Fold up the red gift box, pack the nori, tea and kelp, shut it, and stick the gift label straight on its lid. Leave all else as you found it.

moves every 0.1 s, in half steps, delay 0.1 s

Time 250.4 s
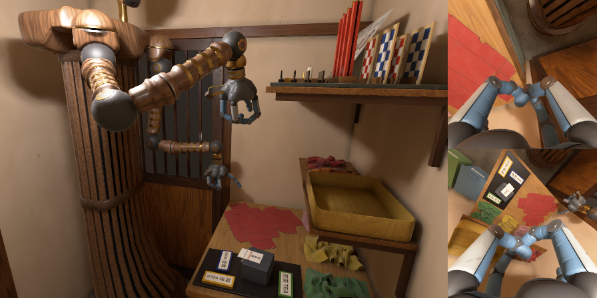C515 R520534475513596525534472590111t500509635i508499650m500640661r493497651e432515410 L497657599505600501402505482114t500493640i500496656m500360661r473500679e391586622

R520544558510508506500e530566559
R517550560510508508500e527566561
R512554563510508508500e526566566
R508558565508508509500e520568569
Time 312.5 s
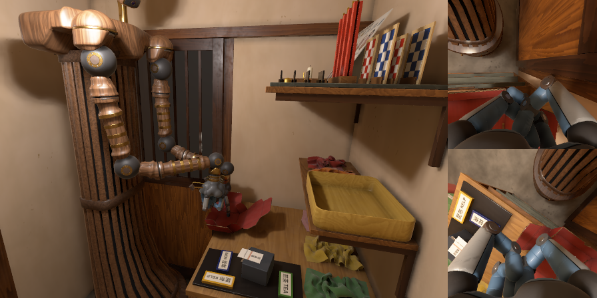C515 R488657525491598482543521588132t500487595i503502581m500638661r485499583e395587505 L495682612478592533448460575118t500498595i483497588m501360661r524500634e414588617

Ri499499507r501501505 Lm497501501
Rt500512502
Ri499499507r501500505 Lm499502501
Rt500511502i499499507r501500506 Lm500503502
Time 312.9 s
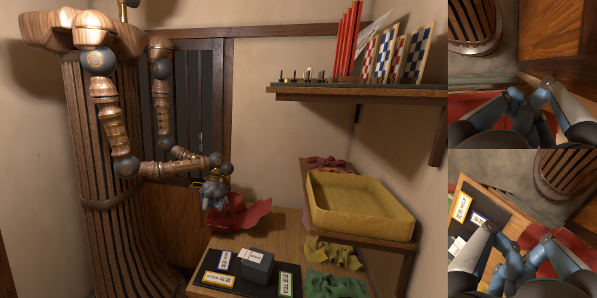C515 R488657525491598482543521588132t500489597i503504586m500641660r484500586e395587505 L494682613478592533448460576119t500498595i483497588m499358660r524500634e414588617

Rt500511502i499499507r501500506 Lm501504502
Rt500511503i500499508r501500506 Lm502504502
Rt500511503i500499508r500500506 Lm502504502
Rt500511503i500499508r500500506 Lm502504502
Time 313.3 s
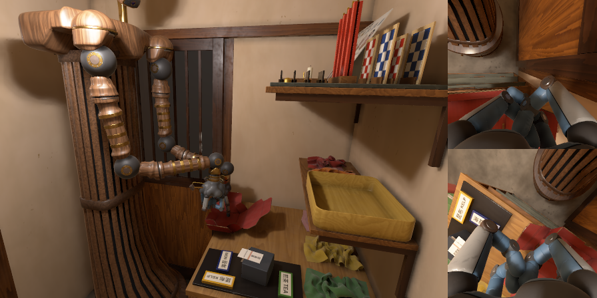C515 R488657525490598482543521588129t500492602i503507593m500641660r484500593e395587505 L495682612478592533448460576118t500498595i483497588m500360660r524500634e414588617

Rt500511503i501499508r500500506 Lm502503502
Rt500511503i501499508r499500506
Rt500511503i501498508r499500506 Lm500502501
R500500496505498497500t500511503i502498508r499500506 Lm499502501
